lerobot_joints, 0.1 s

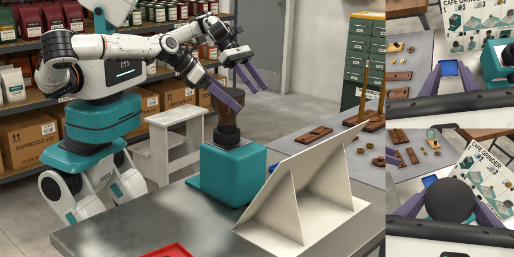R joints 126 35 -112 108 -96 42 46, 571 -29 307, 62 44 -65, 58 -81 0, 105. L joints 124 60 -109 120 74 -57 -128, 560 210 287, 72 -19 -67, -26 -97 0, 44. Torso joints 271. Base. Camera 1128 -1237 729, -47 81 -36, 87 50 -1
{"right_j1.pos": 126.2, "right_j2.pos": 35.4, "right_j3.pos": -112.0, "right_j4.pos": 107.7, "right_j5.pos": -96.0, "right_j6.pos": 41.9, "right_j7.pos": 46.2, "right_grip.pos": 82, "left_j1.pos": 123.9, "left_j2.pos": 60.3, "left_j3.pos": -109.0, "left_j4.pos": 119.7, "left_j5.pos": 73.5, "left_j6.pos": -57.5, "left_j7.pos": -127.8, "left_grip.pos": 34, "t1.pos": 271.5, "forward.pos": 0.0, "left.pos": 0.0, "turn_left.pos": 0.0}

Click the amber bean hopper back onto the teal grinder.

{"right_j1.pos": 125.8, "right_j2.pos": 35.4, "right_j3.pos": -112.3, "right_j4.pos": 108.0, "right_j5.pos": -97.1, "right_j6.pos": 41.5, "right_j7.pos": 47.0, "right_grip.pos": 74, "left_j1.pos": 123.9, "left_j2.pos": 60.3, "left_j3.pos": -109.0, "left_j4.pos": 119.7, "left_j5.pos": 73.5, "left_j6.pos": -57.5, "left_j7.pos": -127.8, "left_grip.pos": 34, "t1.pos": 271.5, "forward.pos": -0.1, "left.pos": 0.0, "turn_left.pos": 0.0}
